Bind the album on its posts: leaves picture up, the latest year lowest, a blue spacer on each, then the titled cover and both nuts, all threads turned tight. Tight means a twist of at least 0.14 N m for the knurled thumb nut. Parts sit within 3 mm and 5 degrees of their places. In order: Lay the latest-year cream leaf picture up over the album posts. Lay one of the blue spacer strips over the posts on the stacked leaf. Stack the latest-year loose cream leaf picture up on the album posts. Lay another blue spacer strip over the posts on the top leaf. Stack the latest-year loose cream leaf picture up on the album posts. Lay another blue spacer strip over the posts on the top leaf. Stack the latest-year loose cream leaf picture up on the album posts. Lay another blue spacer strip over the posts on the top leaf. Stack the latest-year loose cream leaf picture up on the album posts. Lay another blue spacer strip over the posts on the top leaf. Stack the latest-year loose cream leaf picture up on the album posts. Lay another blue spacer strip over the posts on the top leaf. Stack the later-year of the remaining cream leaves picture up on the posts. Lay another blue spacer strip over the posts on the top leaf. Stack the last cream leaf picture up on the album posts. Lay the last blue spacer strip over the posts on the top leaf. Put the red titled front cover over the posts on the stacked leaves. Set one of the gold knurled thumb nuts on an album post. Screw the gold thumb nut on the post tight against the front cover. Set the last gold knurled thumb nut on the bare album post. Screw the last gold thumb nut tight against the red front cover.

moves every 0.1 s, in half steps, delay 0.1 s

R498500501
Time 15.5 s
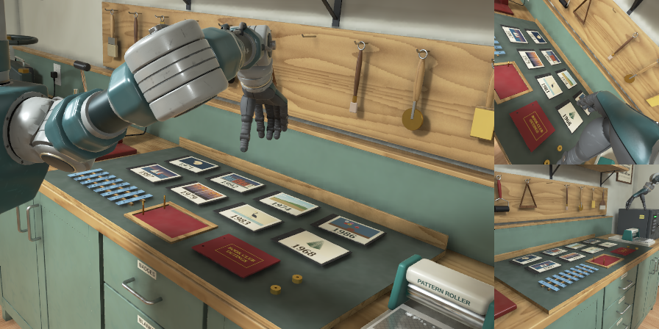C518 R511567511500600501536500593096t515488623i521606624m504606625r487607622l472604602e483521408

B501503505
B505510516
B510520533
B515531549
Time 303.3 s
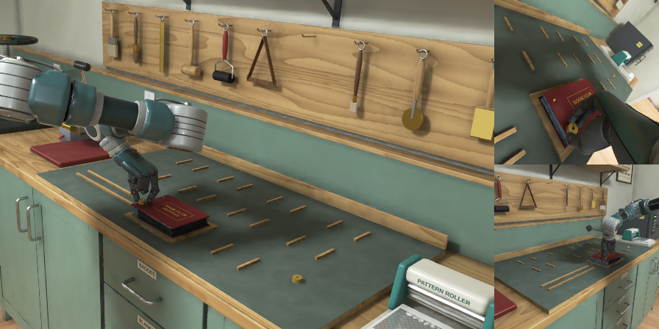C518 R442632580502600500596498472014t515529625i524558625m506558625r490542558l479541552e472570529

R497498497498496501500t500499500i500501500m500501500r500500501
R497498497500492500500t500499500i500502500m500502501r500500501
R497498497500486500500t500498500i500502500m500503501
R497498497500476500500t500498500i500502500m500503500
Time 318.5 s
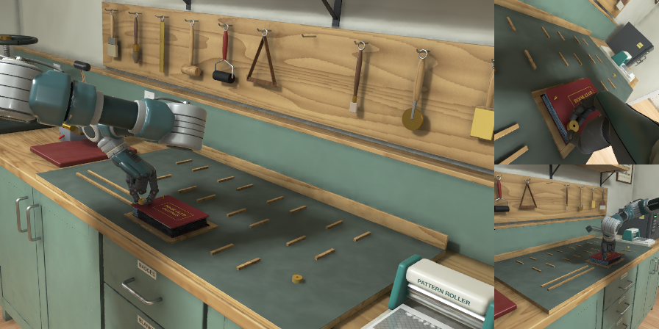C518 R441632580502600500596498473014t516533624i524562625m506562626r490543556l478542551e471569530

Rt500510497m500493497
Rt500512496i499496499m500492497
Rt500507498i500497499m500495498
Rt500501500i500499500m500499500
R498496499500496500500t500499500i500501500m500501500
R498496499500492500500t500498500i500502500m500502500
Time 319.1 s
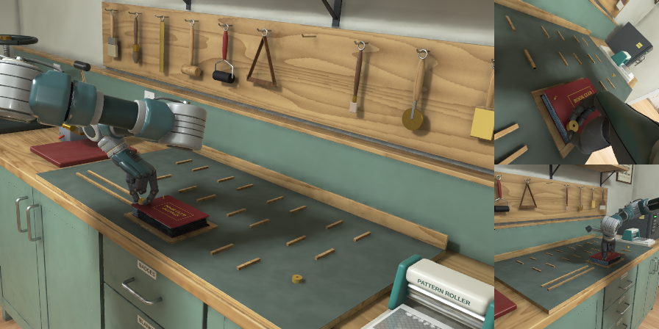C518 R441632580502600499596498473015t516532624i524563625m506562626r490543556l478542551e471569530

R498496499500484500500t500498500i500502500m500502500
R499498498500472500500t500498500i500503500m500503500
R499498496502456499500t499494500i500506500m500506500r500498502l500499502
R499498496502432499500t499494500i500504500m500505499r500497504l501497503e523474458
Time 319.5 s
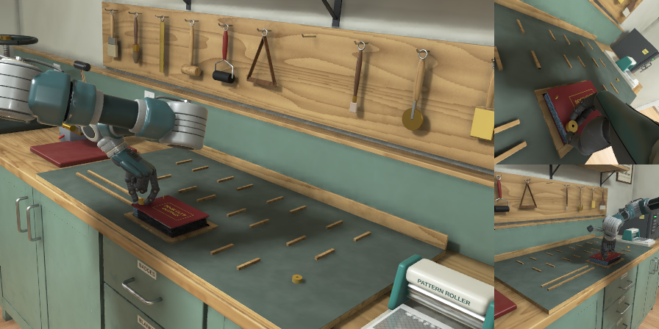C518 R441632580502600499599498484020t516530624i524566625m506565626r490543556l478542551e472568529

R497498497500414500500r500497504l500498505
R499498496500406500500r500499506l500499503
R499498496500404500500l500500502
R499498496500404500500r500501503l501500502e526464403
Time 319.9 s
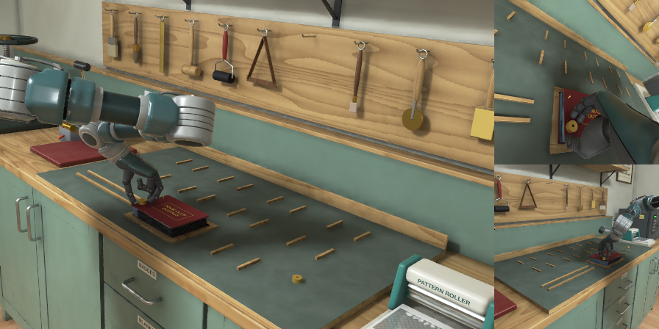C518 R441632580502600501593498538030t515524624i524570625m506570625r490540561l478539556e477563518

R497498497500404500500r500500502
R498498499502404499500r500500502l501500502
R499500498502406499500l500500502
R501500498500408500500
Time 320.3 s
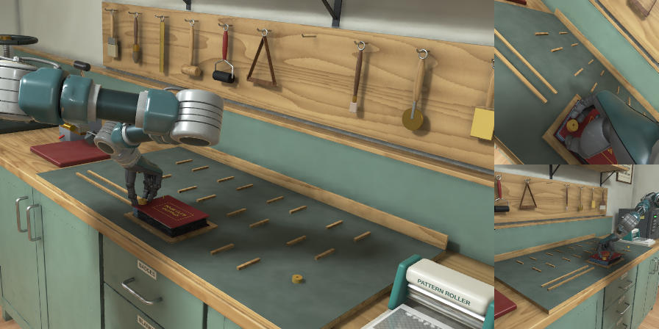C518 R441632579501600501549498587031t515524624i524570625m506570625r490540565l479539558e482556499

R502500499501412502500
R502498501501424502500e501480468
R502498501501436502500
R501498502501442502500
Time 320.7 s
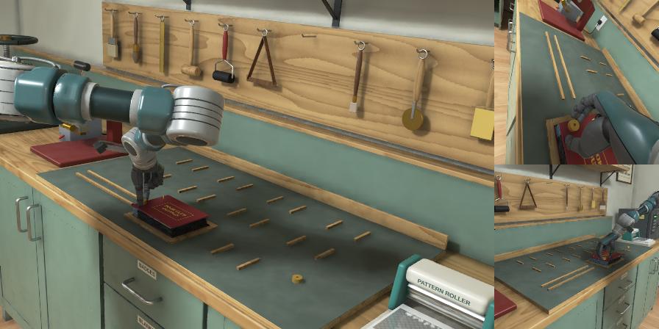C518 R442632579500600501485499599031t515524624i524570625m506570625r490540566l478539559e482552488

R501500502502444499500
R501500502502444499500
R500500500500444500500
R500500500499438498500
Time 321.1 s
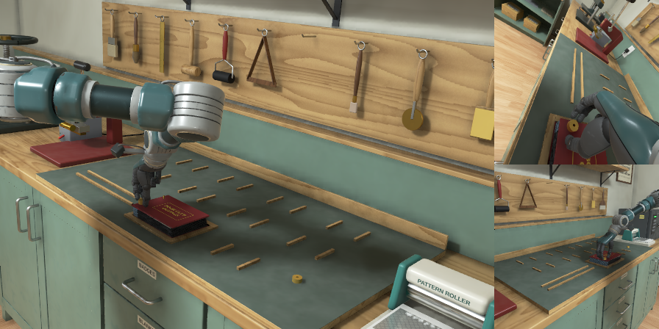C518 R443632580499600502448498585031t515524624i524570625m506570625r490540566l478539559e482551490

R498498501499430498500
R496498501500422500500
R496498501498414501500
R496500501500406500500
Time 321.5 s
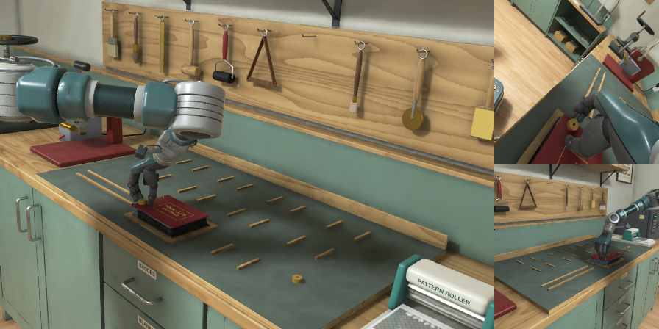C518 R443632580499600501417499556031t515524624i524570625m506570625r490540566l478539559e482552496

R497500503500404500500
R496500501500404500500
R496498501498404499500
R496498501498404499500
